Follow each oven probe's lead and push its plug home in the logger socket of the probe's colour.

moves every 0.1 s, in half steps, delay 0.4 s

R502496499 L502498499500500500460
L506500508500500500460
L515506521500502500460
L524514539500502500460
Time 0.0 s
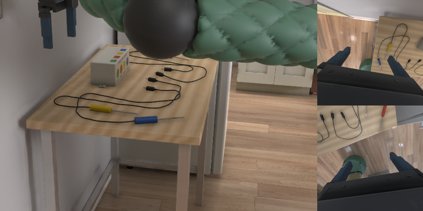C522 R569572692500600500530500595110e688542724 L444581545500600500530500595110e507541436

L534522557500504500460
L543528571500504500464e484512557
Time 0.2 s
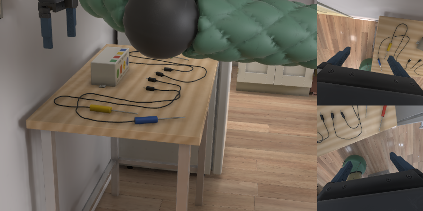C522 R569572692500600500530500595110e688542724 L444581546500600500530500595108e506541437

R502496496 L549530582501504502500e484514562
R502496496 L550530583501506502500e483516571
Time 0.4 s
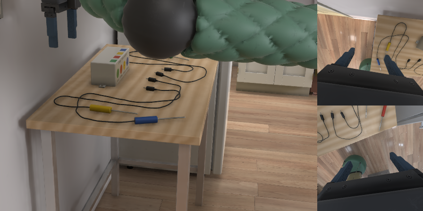C522 R569572692500600500530500595110e688542724 L447583551500600500531500595068e506542439

L550532583502506499500e484518575
L550532583502504499500e487518573
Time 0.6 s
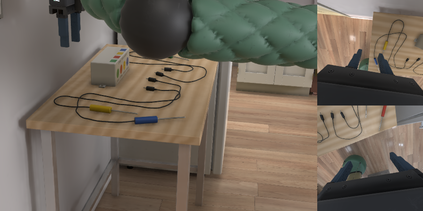C522 R569572692500600500530500595110e688542724 L451586558500600499532501595032e504543444

L550532583500504500500
L549530582500506500500
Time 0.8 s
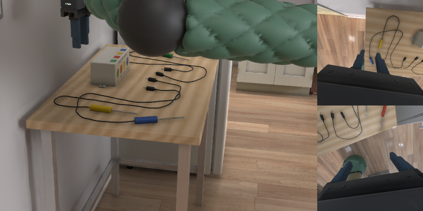C522 R569572692500600500530500595110e688542724 L456590568499600500534501594032e503544450

L550530583
L548532585501504502500e495520582
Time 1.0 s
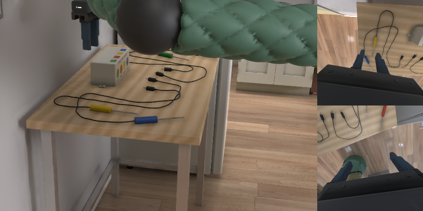C522 R569572692500600500530500595110e688542724 L462594577500600500536500593032e502545457

L548532585501506502500e497518585
L549530582502506499500e500520585
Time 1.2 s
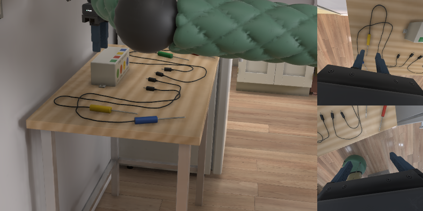C522 R569572692500600500530500595110e688542724 L467597586500600499538501593032e500547464

L549530582502506499500e503524586
L550530583e505526589
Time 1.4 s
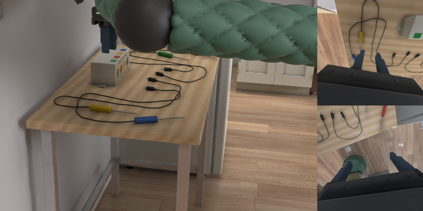C522 R569572692500600500530500595110e688542724 L471600594500600499538500592032e500548468

L551530585501504502500e509522593
L550532583500506500500e513524598
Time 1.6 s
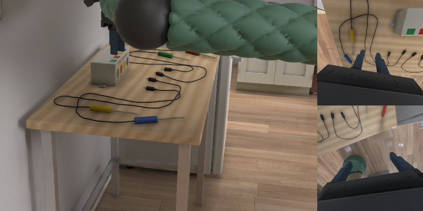C522 R569572692500600500530500595110e688542724 L476604603500600500541501591032e500549476

Re493494501 L547530583500506500500e515526594
L548532585501506502500e519526596
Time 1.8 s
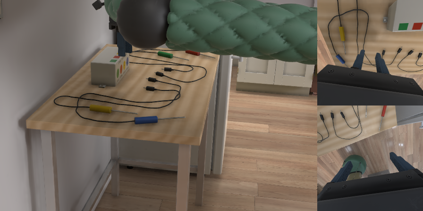C522 R569572692500600500530500595110e688542724 L482608614500600500542500591032e500552489

L547536580501504502500e522532593
L544550570502504499500e523540585
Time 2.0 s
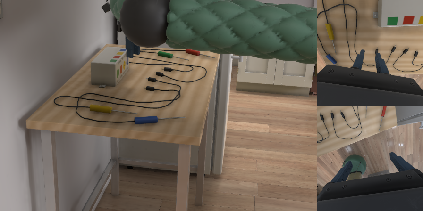C522 R569573692500600500530500595110e688543724 L488612624500600499544500590032e501553498

L531554554
L519552533501502502500
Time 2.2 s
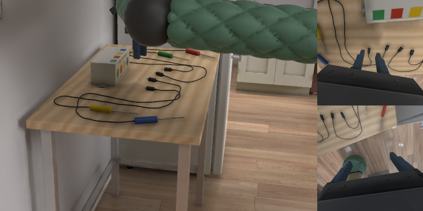C522 R569572692500600500530500595110e688541724 L492616633500600499546501589032e503555507

L513542516
L504524502
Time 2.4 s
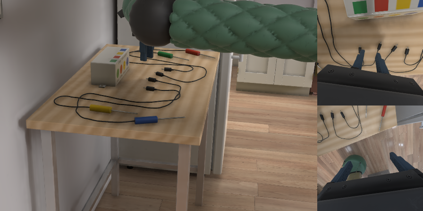C522 R569572692500600500530500595110e688541724 L498621642500600499548500588032e505558515

hold
hold
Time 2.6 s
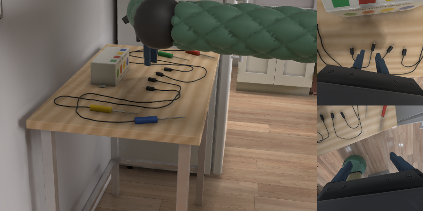C522 R569572692500600500530500595110e688541724 L500628646500600500548500588032e507562519

L502496499
hold
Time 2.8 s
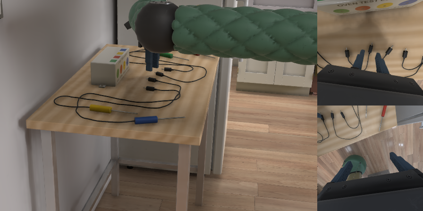C522 R569572692500600500530500595110e688541724 L500631646500600500548500588032e507564520

hold
L502494496
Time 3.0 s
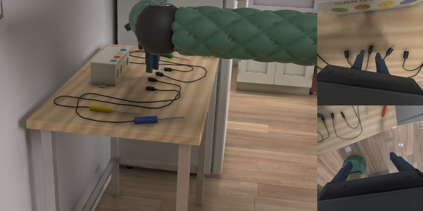C522 R569572691500600500530500595110e688541724 L500631646500600500548500588032e507564520

hold
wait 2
L502512499
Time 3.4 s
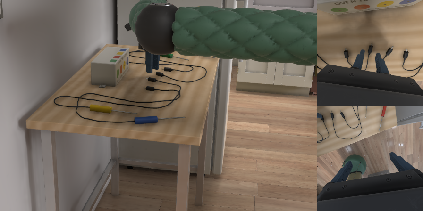C522 R569572692500600500530500595110e688542724 L500631647500600500548500588032e507564520

L503526497
L503534497
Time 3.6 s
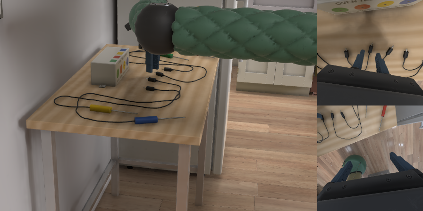C522 R569572692500600500530500595110e688541724 L500631646500600500548500588032e507564520

L503530497e507522518
L503524497e507518518
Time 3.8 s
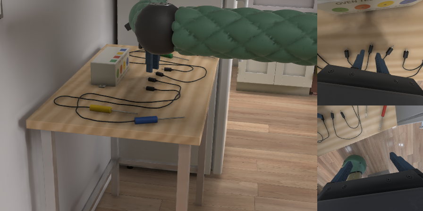C522 R569572692500600500530500595110e688541724 L500631646500600500548500588032e507564520

L502514499e506516511
L502508499e506514511
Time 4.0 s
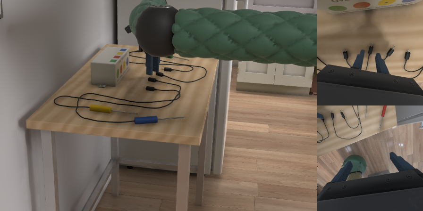C522 R569572692500600500530500595110e688542724 L500635646500600500548500588032e507567520

hold
L500496497500500500468
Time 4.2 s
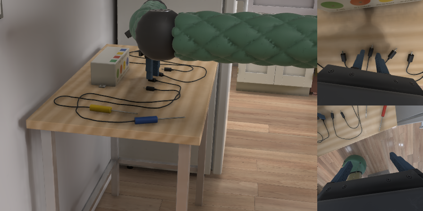C522 R569572692500600500530500595110e688541724 L501639646500600500548500588032e507568520

hold
hold
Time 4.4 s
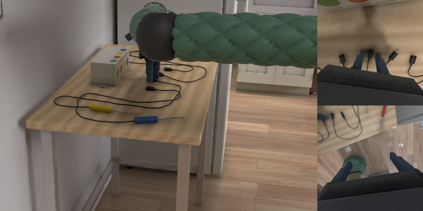C522 R569572692500600500530500595110e688542724 L501640646500600500548500588032e507569520

hold
hold
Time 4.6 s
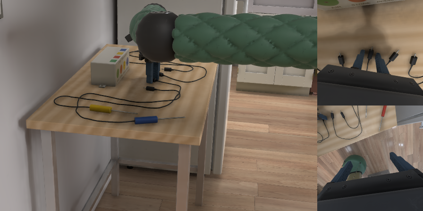C522 R569572692500600500530500595110e688541724 L501640646500600500548500588032e507569520

hold
L497484503500498500500
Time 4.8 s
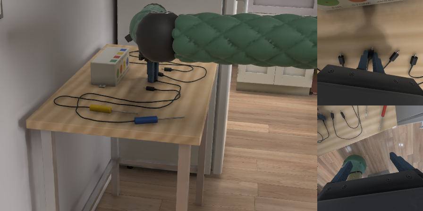C522 R569572692500600500530500595110e688541724 L501641646500600500548500588011e507569520

L491472508500494500500
L483464517500486500500
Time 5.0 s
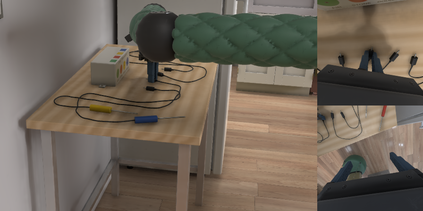C522 R569572692500600500530500595110e688541724 L501641646500600500548500588011e507569520

L473464527501478502500
L463472538501472502500
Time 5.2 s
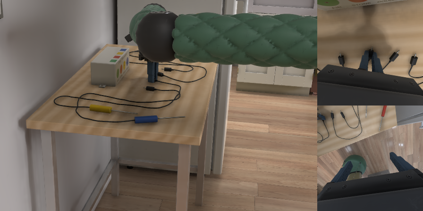C522 R569572692500600500530500595110e688541724 L500640646500600500548500588011e507568521

L456482544501470502500
L455490537501472502500e528500563
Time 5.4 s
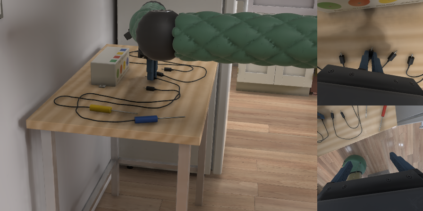C522 R569572692500600500530500595110e688541724 L499637648500600500546500589011e508567523

L459494526501476502500
L466494512501486502500
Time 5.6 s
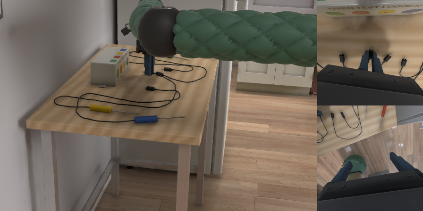C522 R569572692500600500530500595110e688541724 L497635650500600500540500592011e509566524

L478496505
L490498500
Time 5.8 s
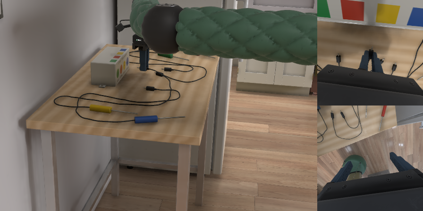C522 R569572692500600500530500595110e688541724 L492633655500600500529500596011e511566530

hold
hold
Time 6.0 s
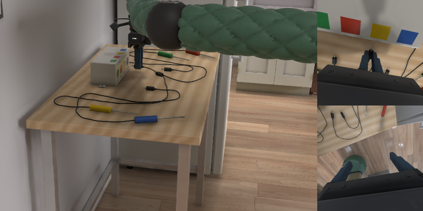C522 R569572692500600500530500595110e688541724 L486633659500600500518500598011e513565535

hold
L499496498
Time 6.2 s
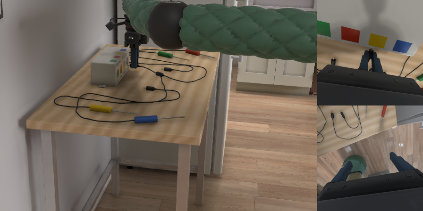C522 R569572692500600500530500595110e688541724 L484633659500600500518500598011e514566536

L496496498
L493496501
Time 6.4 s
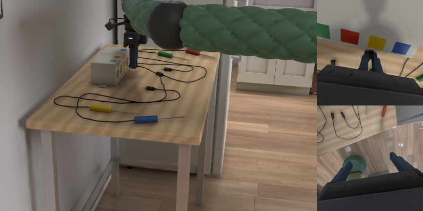C522 R569572692500600500530500595110e688541724 L484633660499600500518500598011e514566536

L492496499
L490496500
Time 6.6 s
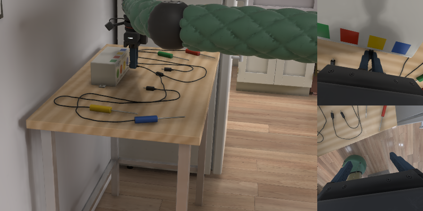C522 R569572692500600500530500595110e688542724 L484633660499600500518500598011e514566536

L487496500
L486496501
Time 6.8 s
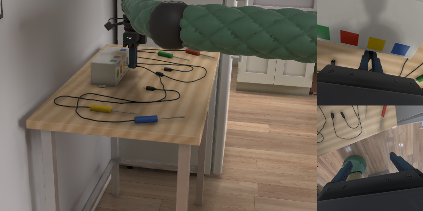C522 R569572692500600500530500595110e688541724 L483633660499600500518500598011e514566536

L483496501501500502500
L481496502
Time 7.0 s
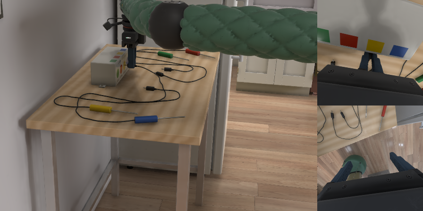C522 R569572692500600500530500595110e688542724 L482633660500600500518500598011e514566537

L480496501
L484496503
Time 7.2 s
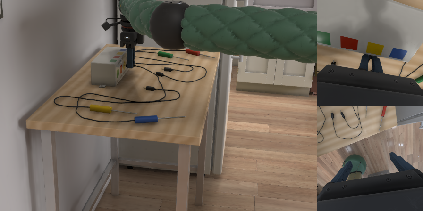C522 R569572691500600500530500595110e688542724 L481633660500600500518500598011e515566538

hold
hold
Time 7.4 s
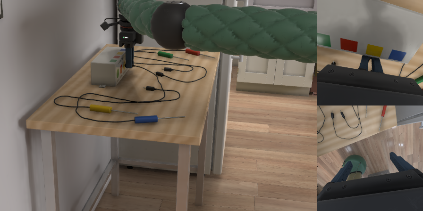C522 R569572692500600500530500595110e688541724 L480633660501600499517501598011e515566539

L494496499
L502496499
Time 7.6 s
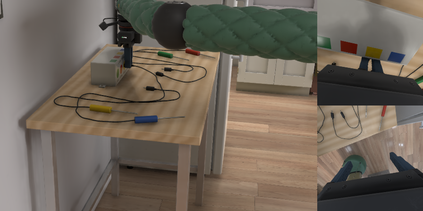C522 R569572692500600500530500595110e688541724 L479633660501600499517501598011e516567540

L503496497
hold
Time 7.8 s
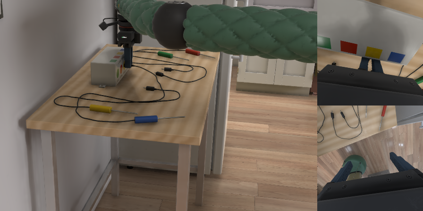C522 R569572691500600500530500595110e688541724 L479633660501600499517501598011e516567540

L503496497
hold
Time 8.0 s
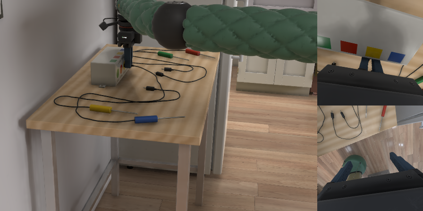C522 R568572692500600500530500595110e687541724 L479633660500600500517500598011e515567539

hold
hold
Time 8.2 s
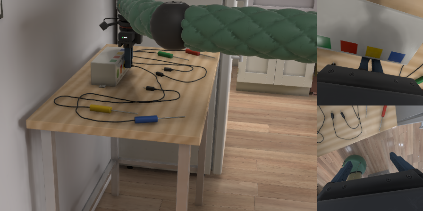C522 R568572692500600500530500595110e688541724 L479633660499600500518500598011e515566538

L499496498
L496496498500500500521
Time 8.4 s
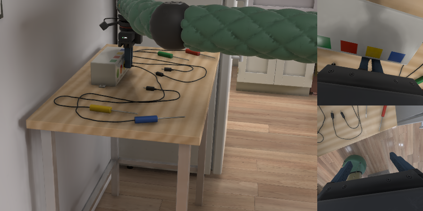C522 R569572692500600500530500595110e688542724 L479633660499600500517500598011e515566538

hold
L497496500
hold
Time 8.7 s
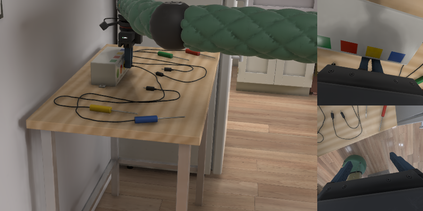C522 R569572692500600500530500595110e688542724 L479633660499600500517500598011e515566538

L503496497
hold
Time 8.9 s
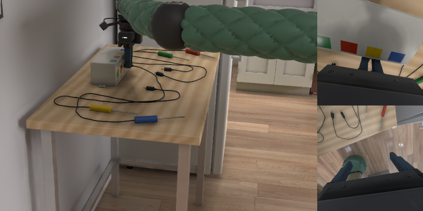C522 R569572692500600500530500595110e688542724 L479633660500600500517500598030e515566539

hold
hold
